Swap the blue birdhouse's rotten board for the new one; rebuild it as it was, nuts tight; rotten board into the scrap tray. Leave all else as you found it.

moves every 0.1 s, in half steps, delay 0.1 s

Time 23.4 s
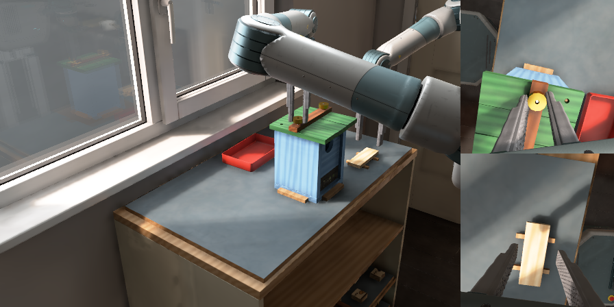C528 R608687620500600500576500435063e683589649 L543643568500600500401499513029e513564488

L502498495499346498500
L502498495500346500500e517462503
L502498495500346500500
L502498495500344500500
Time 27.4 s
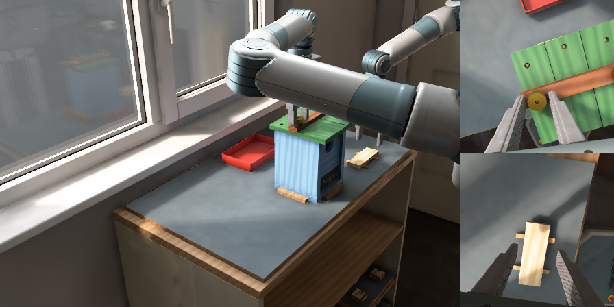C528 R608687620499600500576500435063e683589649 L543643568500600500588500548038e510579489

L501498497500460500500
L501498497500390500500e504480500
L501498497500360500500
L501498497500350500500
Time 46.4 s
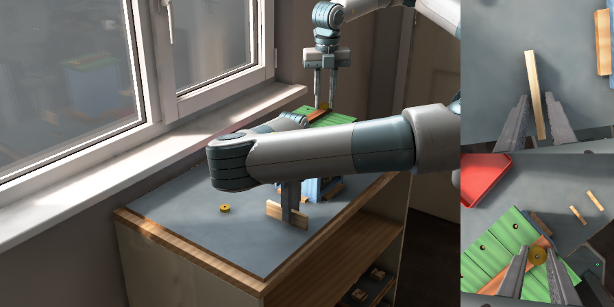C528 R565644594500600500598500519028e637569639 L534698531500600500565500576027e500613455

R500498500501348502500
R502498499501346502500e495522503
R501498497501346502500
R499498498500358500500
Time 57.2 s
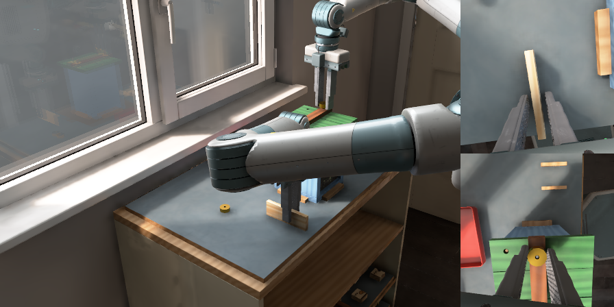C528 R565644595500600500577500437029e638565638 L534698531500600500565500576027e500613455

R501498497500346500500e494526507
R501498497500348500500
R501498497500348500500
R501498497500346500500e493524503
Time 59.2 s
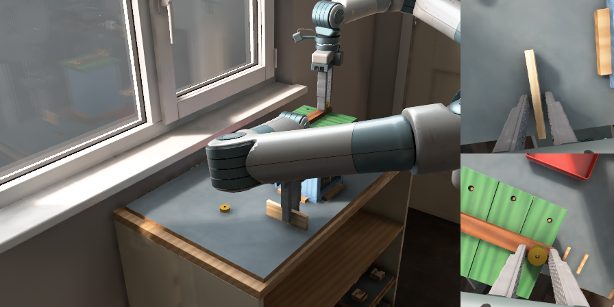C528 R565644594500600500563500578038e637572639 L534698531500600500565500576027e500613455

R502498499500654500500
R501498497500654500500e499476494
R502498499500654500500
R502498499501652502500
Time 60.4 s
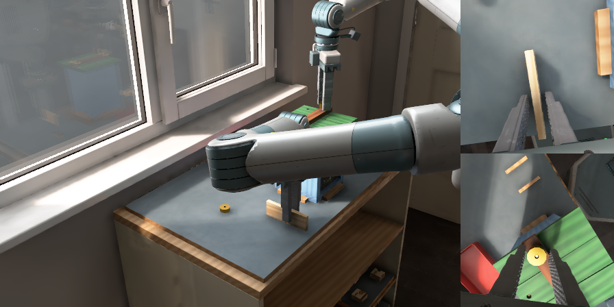C528 R565644594500600500490500401038e638559635 L534698531500600500565500576027e500613455

R502498499500652500500
R502498499500654500500e496464482
R501498497500654500500
R503498496500656500500
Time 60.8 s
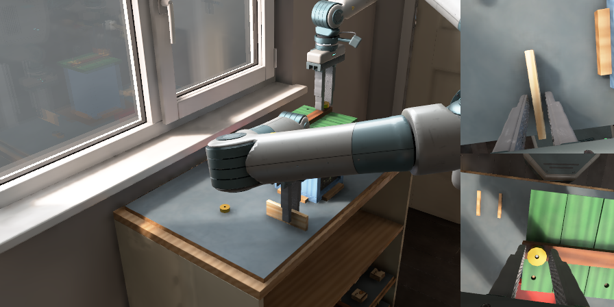C528 R565644595500600500418500442038e638553633 L534698531500600500565500576027e500613455

R501498497500658500500
R502496499500660500500e493460475
R502498499500644500480
R502496499502562499500
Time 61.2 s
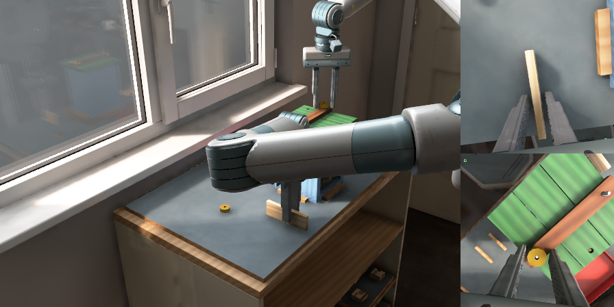C528 R565644594500600500403500526038e637546629 L534698531500600500565500576027e500613455

R502498499502466499500
R502498499500390500500
R502498499500354500500e500542524
R502498499500344500500
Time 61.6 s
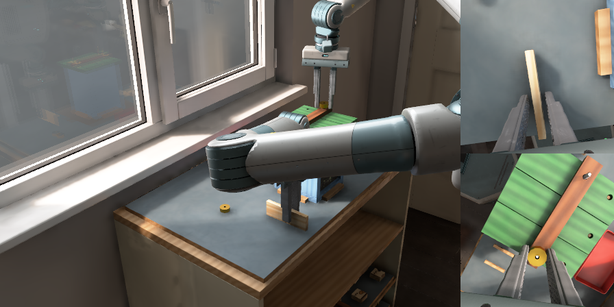C528 R565644594500600500401500512028e637549631 L534698531500600500565500576027e500613455

R502498499500344500500
R502498499500346500500e500540520
R501498497500348500500
R501498497500348500500
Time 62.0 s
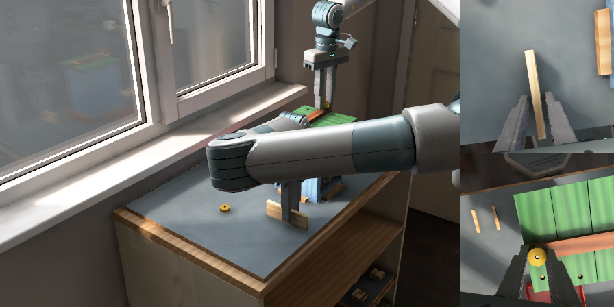C528 R565644595500600500427500432028e638555634 L534698531500600500565500576027e500613455

R501498497500346500500e498536514
R501498497500346500500
R501498497500346500500e496532511
R501498497500346500500
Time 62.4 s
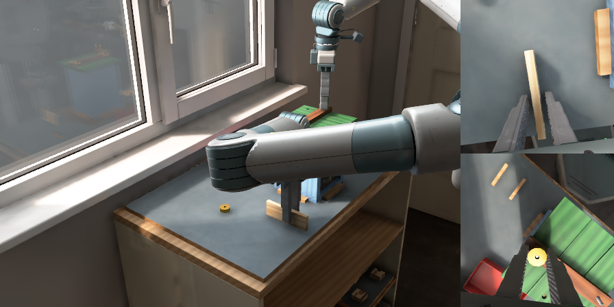C528 R565644595500600500503500400028e638561636 L534698531500600500565500576027e500613455

R501498497500346500500e495530509
R501498497500346500500
R501498497500346500500
R501498497500346500500e494528507
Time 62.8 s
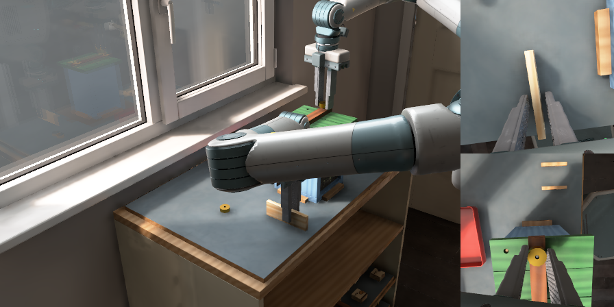C528 R565644595500600500577500437028e638565638 L534698531500600500565500576027e500613455

R501498497500348500500
R501498497500348500500
R501498497500346500500e494524505
R501498497500346500500
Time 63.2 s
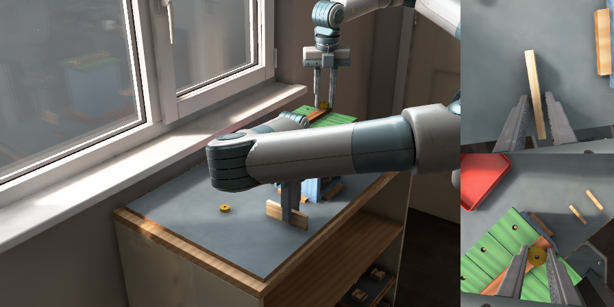C528 R565643595500600500599500516028e637570639 L534698531500600500565500576027e500613455

R503498496500346500500
R503498496500346500500e493524503
R503498496500346500500
R503498496500354500500
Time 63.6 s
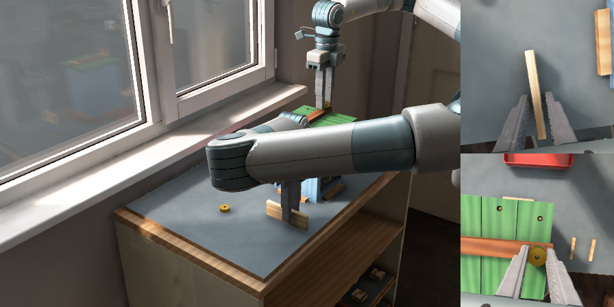C528 R565643595500600500552500585028e637573640 L534698531500600500565500576027e500613455

R503498496500394500500
R503498496500440500500
hold
hold
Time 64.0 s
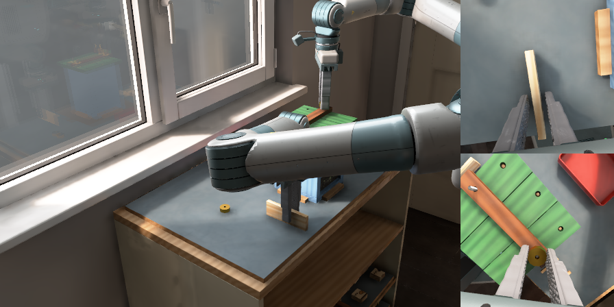C528 R565643595500600500499500600028e637575640 L534698531500600500565500576027e500613455

hold
hold
R503498496500548500510e498490496
R503498496500596500500
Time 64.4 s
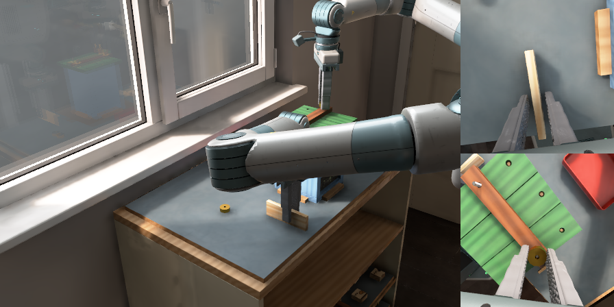C528 R565643595500600500498500600028e637575640 L534698531500600500565500576027e500613455

R501498497500634500500
R502498499500648500500e499476494
R500498500500652500500
R502498499500652500500
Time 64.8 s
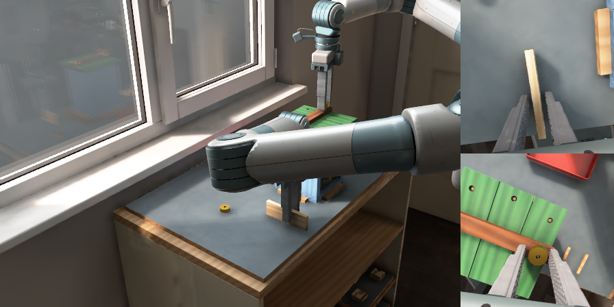C528 R565644594500600500563500578038e637571639 L534698531500600500565500576027e500613455

R502498499500654500500
R502498499500654500500e499478494
R502498499500654500500
R502496499501654502500
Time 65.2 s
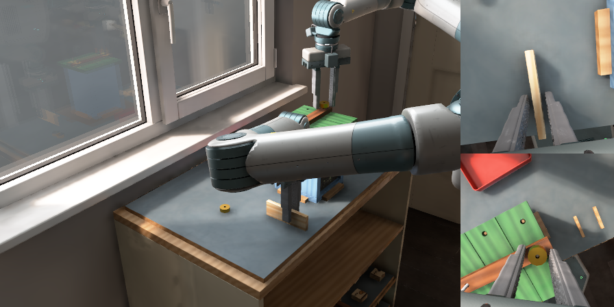C528 R565644595500600500600500504038e637568638 L534698531500600500565500576027e500613455

R503498496501652502500e500474491
R501498497501652502500
R502498499500652500500
R502498499498654501500e498474490
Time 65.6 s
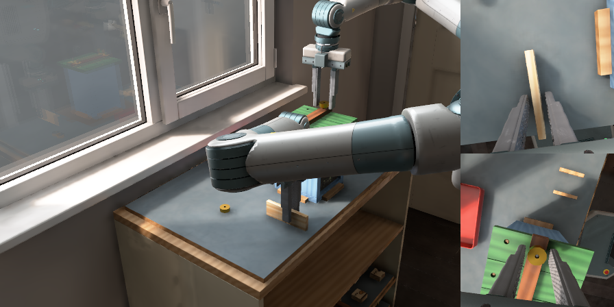C528 R565643594500600501569500427038e637564637 L534698531500600500565500576027e500613455

R502498499498654501500
R501498497500654500500
R501498497500654500500e496470486
R501498497500654500500
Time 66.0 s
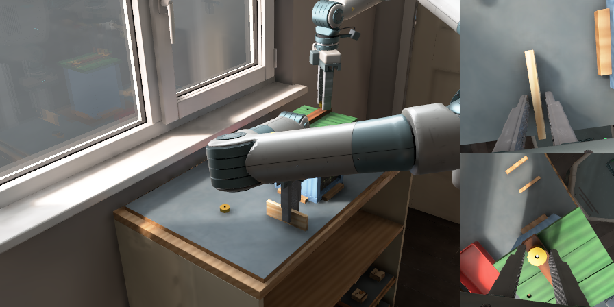C528 R565643595500600500490500400038e638559635 L534698531500600500565500576027e500613455

R502498499500654500500
R504498498500652500500e496466482
R502498499500654500500
R502498499500656500500
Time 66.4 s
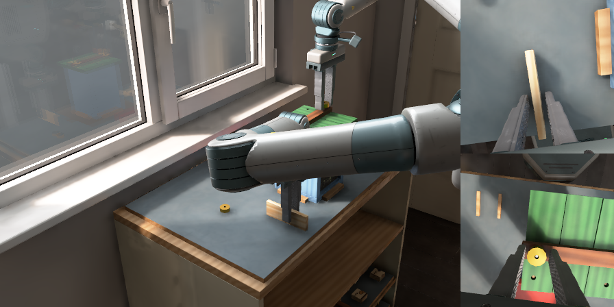C528 R565644594500600500418500442038e638553633 L534698531500600500565500576027e500613455

R501498497500658500500
R502498499502660499500e493458475
R502498499500644500480
R502496499500562500500
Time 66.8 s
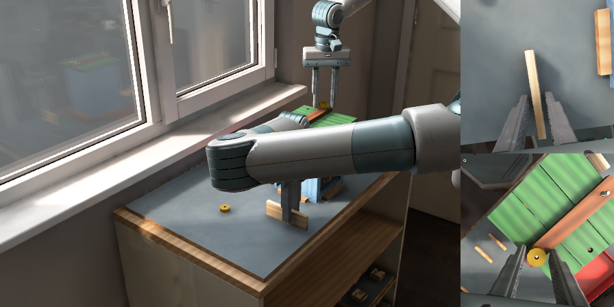C528 R565644594500600500403500526038e637547629 L534698531500600500565500576027e500613455

R502496499500464500500
R501496497500390500500e497532517
R501496497500356500500
R501496497500346500500 L502498499
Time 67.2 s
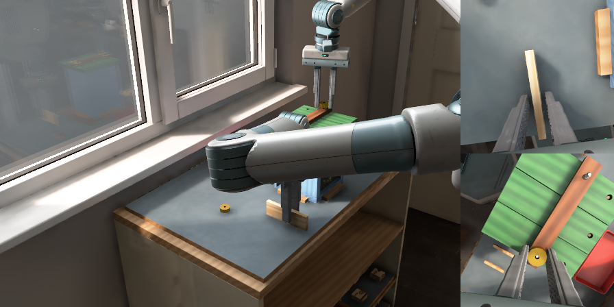C528 R565644595500600500401500512028e637549631 L534698531500600500565500576027e500613455

R501496497500344500500e498540519
R502496499500346500500
R501496497500346500500
R501496497500346500500e499536516
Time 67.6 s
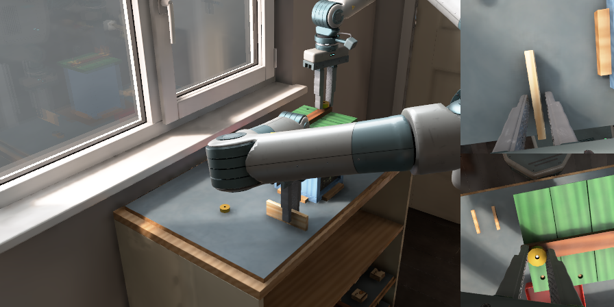C528 R565643595500600500426500432028e638556634 L534698531500600500565500576027e500613455

R501496497500346500500
R501498497500346500500
R501498497500346500500e497532512
R501498497500346500500
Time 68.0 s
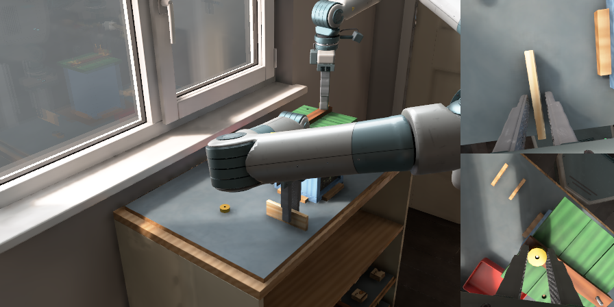C528 R565643595500600500503500400028e638561636 L534698531500600500565500576027e500613455

R501496497500346500500
R501496497500346500500e497526508
R501496497498348501500
R501496497498348501500
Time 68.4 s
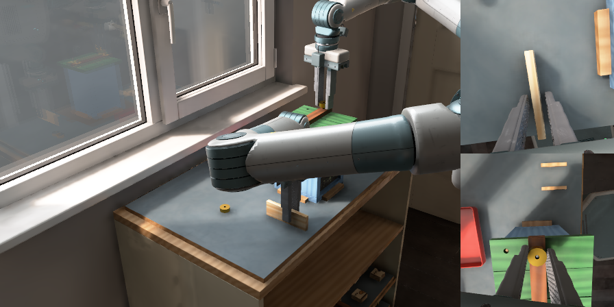C528 R565643595500600501577500437028e637565638 L534698531500600500565500576027e500613455

R501496497500346500500e497528508
R501496497500346500500
R501496497500346500500e495522504
R503494496500346500500
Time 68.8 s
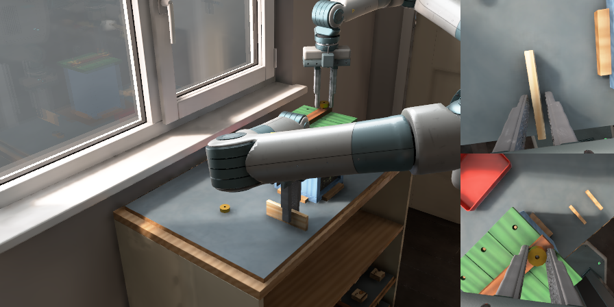C528 R565643595500600500599500517028e637570639 L534698531500600500565500576027e500613455

R503494496500346500500
R503494496500346500500e495522504
R503492496500346500500
R501494497500356500500
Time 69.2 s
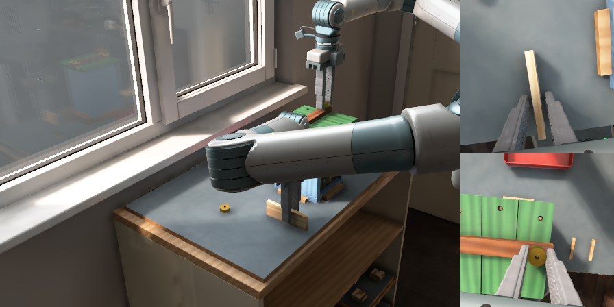C528 R565643595500600500552500585028e637573640 L534698531500600500565500576027e500613455

R501498497500394500500
R501498497500440500500
hold
hold
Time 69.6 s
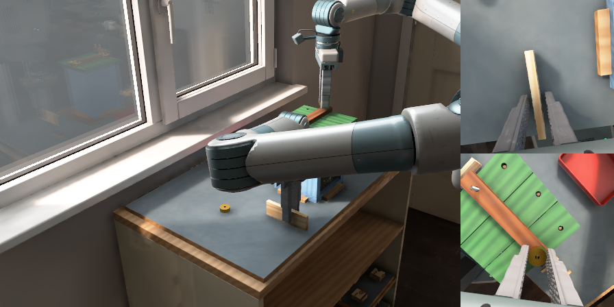C528 R565643594500600500499500600028e637575640 L534698531500600500565500576027e500613455

hold
hold
R502472499500502500500e500482496 L502474499
R506448504500506500500 L502446499500498500500
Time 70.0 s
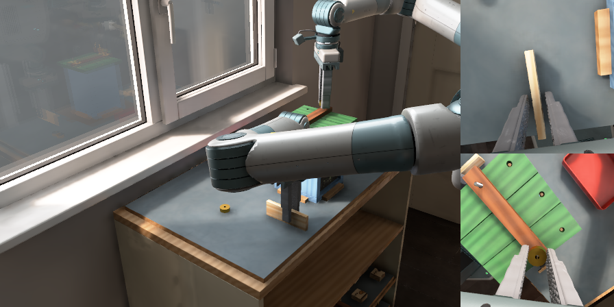C528 R565642595500600500497500600028e637575640 L534697531500600500565500576027e500612455

R525432521500514500500 L502412499501484502500
R549440543500522500500 L502386499500468500500
R571486566500528500500 L503364501500450500500
R584538580500530500500e600532534 L505348506500436500518
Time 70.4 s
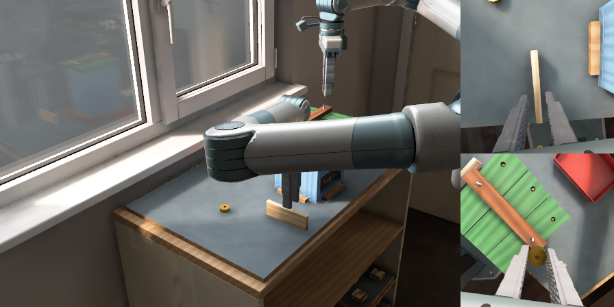C528 R570633600499600500507500600028e645571642 L534681531500600501554500584027e499604454

R588578584500530500500e605552535 L509340514500430500500
R590596583501530497500e608558531 L512338525499426498500
R590602583502530499500e607564525 L517342541499426498500
R590602583502532499500e608560518 L525350557499426498500
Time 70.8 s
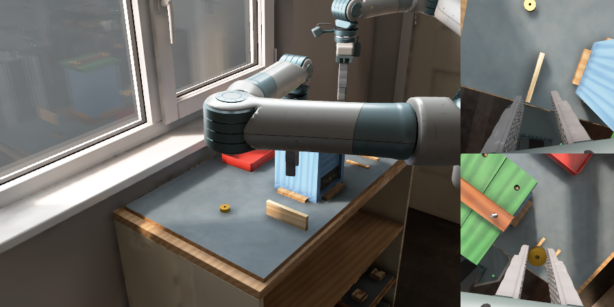C528 R585647614500600500524500597028e663580647 L535656535500600501516499599045e499589457

R590602583500532500500 L535362579500426500500
R588602584500532500500 L542378598500426500500
R588602584500530500500 L550402616500426500500e549422623
R588602584502530499500 L553424630500426500500
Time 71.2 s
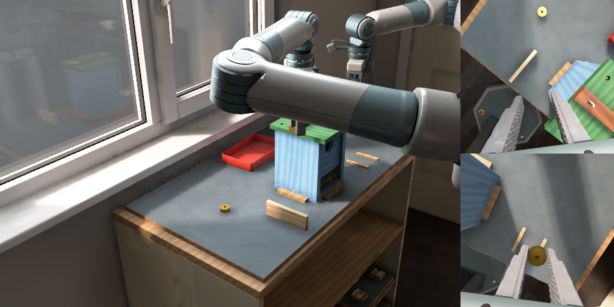C528 R599664628500600499541501591028e681589649 L541635549500600500475500597045e505575473

R588602582502530499500 L558450641500426500500
R586606579502532499500 L559470643500426500500
R575610569502530499500 L553498630503430501500
R558612552503528501500 L544520607503440501500
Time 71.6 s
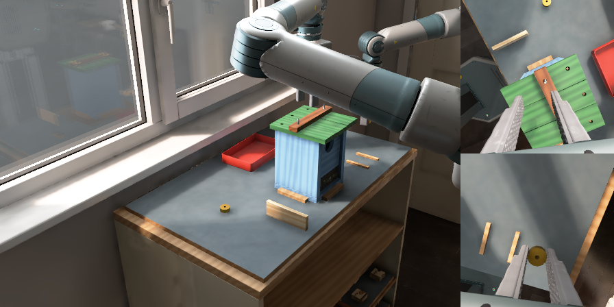C528 R612682641500600500556500583028e695597647 L550629572500600499438501579045e516568495

R537594531503522501500e518528496 L528534569503458501500
R520570515e502516499 L513538536503476501500
R508540503500506500500 L503526512
L500514500
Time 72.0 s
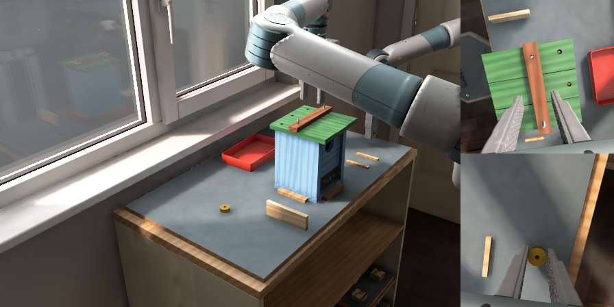C528 R617696646500600500564500577028e698600646 L554634581500600499425500566045e520570503

R501504497500502500500
hold
hold
hold
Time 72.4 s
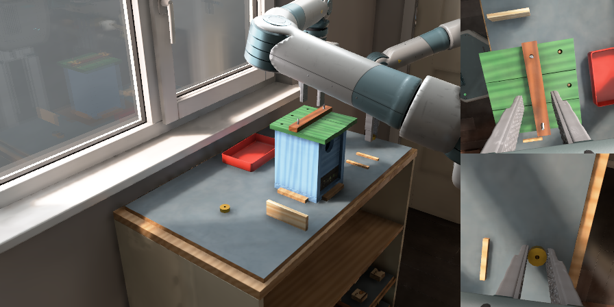C528 R617697646500600500564500577028e698601646 L554635582500600500425500566045e520570503

hold
hold
R498494496 L499498494
hold
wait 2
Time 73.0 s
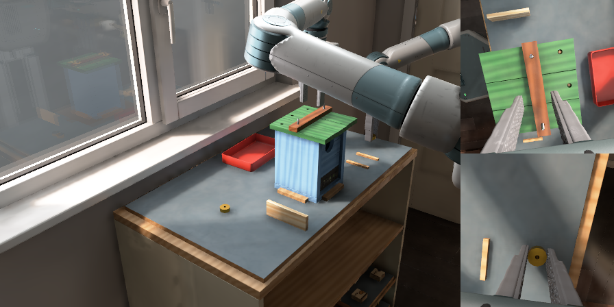C528 R617696646500600500564500577028e697600646 L554635581500600500425500566045e520570503

hold
R501514497 L501516497500498500500
R501528497 L501534497
R501534497 L501554497
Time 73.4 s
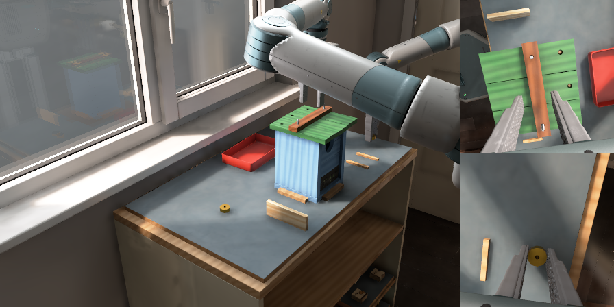C528 R617698646500600500564500577028e697601647 L554637581500600500424500565045e520571503

R499526498 L499558498
R499514498 L501552497
R501506497501500502517 L500540496502500499500
L502524495
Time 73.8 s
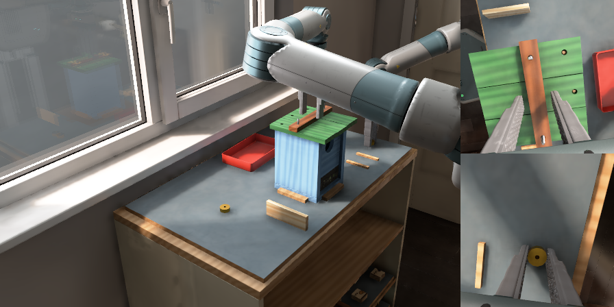C528 R617702646500600500564500577045e696602647 L554646581500600500424500565045e519576504

hold
hold
L499500498500500500471
L499498498
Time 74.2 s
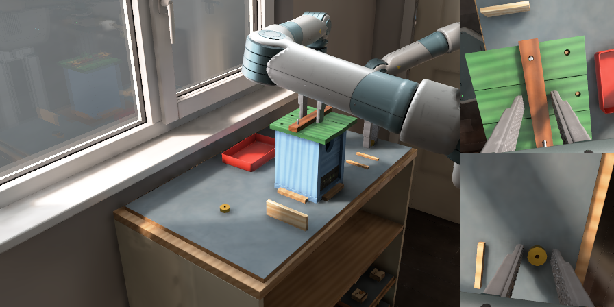C528 R617702646499600500564500577045e696602647 L554648581500600500424500565045e518578503

hold
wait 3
L501494497
L501472497
L501444497
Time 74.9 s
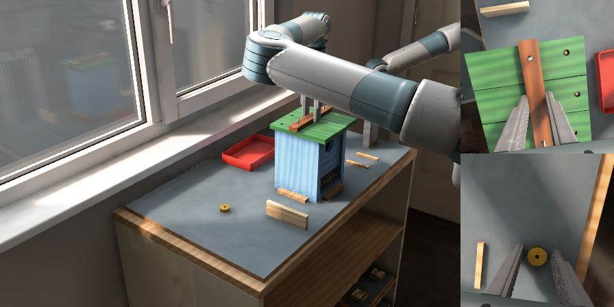C528 R617702646499600500564500577045e696602647 L554648581500600500424500565027e518577503

L496414495500510500500
L484402490500524500500e507446488
L442414476500540500500e489464468
L400440461500552500500e470486446
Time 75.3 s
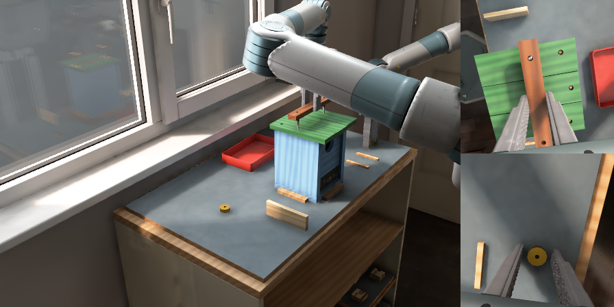C528 R617702646499600500564500577045e696603647 L552635581500600500429500570027e519570501

L365470449500560500500e456510430
L348490441500564500500
L344508441500564500500
L347524442501564502500
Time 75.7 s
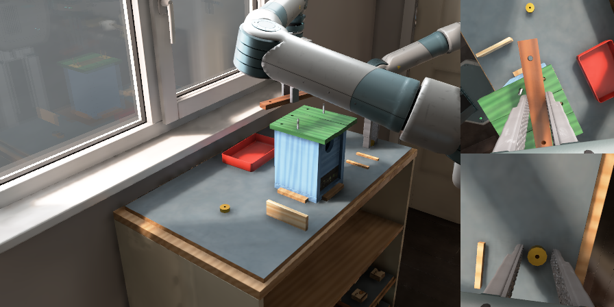C528 R617702645500600500564500577045e696603647 L531630573501600500456500590027e511572489

L357550446499564503500
L368576450499566503500
L389604457499566503500
L412628464501566502500
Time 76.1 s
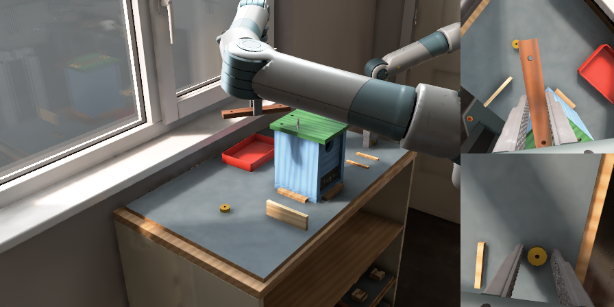C528 R617702645499600500564500577045e697603647 L508638566501600500490500600027e505581480

L440646475501564502500
L463656482501564502500
L482662491501564502500
L493664494500564500500
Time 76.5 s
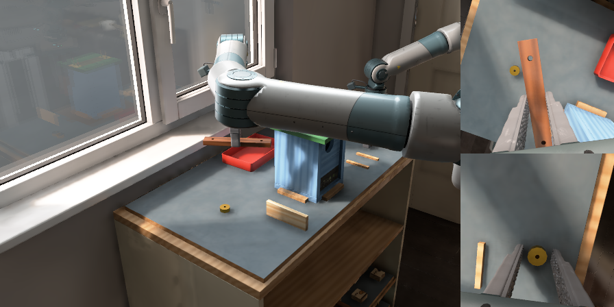C528 R617702645499600500564500577045e697603647 L498662562500600500526500597027e503595476

L498660496500564500500e507586510
L501650497500558500500e510578513
L501620497501546502500
L501586497501530502500
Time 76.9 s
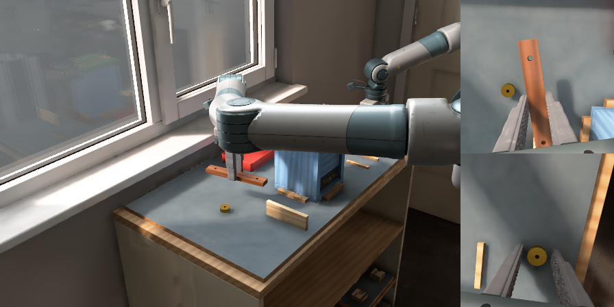C528 R617702646499600500564500577045e697603647 L498688562501600499557500582027e504608478

L501548497
hold
hold
hold
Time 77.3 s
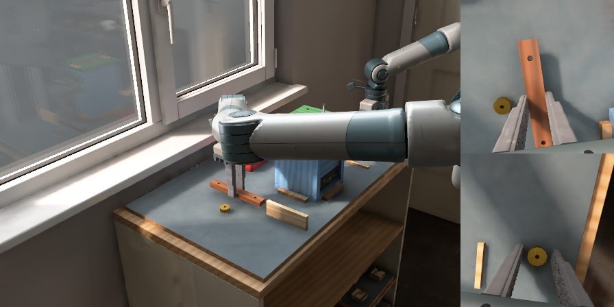C528 R617702646499600500564500577045e697603647 L498696562500600500565500576027e505612478

hold
hold
hold
L502496499
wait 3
L501514497502502499500
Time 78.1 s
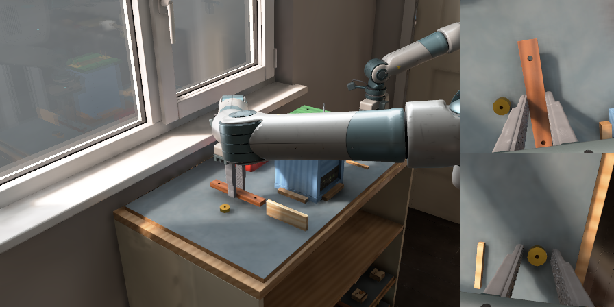C528 R617702646499600500564500577045e697603647 L498696562500600500565500576027e505612479

L501528497
L501534497
L499528498
hold
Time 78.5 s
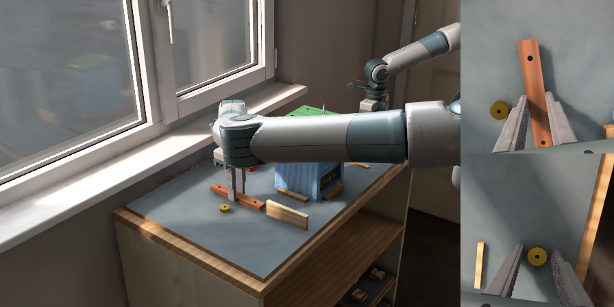C528 R617702646500600500564500577045e697603647 L498701562500600500565500576027e505614479

L501506497501500502516
L501500497
hold
hold
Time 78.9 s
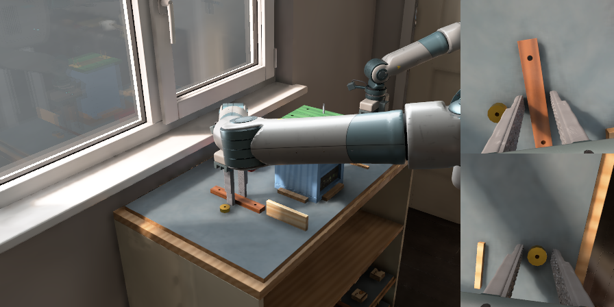C528 R617702645499600500564500577045e697603647 L498702562500600500565500576043e505615479

R501492497 L501494497
R501470497 L501470497503500496500
R499440498 L502440499506500495500
R496400495 L505398502513500490500
R491368491501498502531 L512366503520500482471
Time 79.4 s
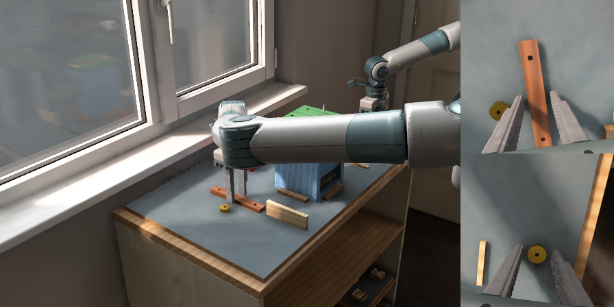C528 R617697646499600500564500577045e698601646 L498697562501600502565498576043e504611476

R483348484504498503500e507456497 L520342504525500477500
R475340474e494450501 L529334502528500476500
R462340462504500503500 L541332503530500475500
R449346453 L555336503529500473500
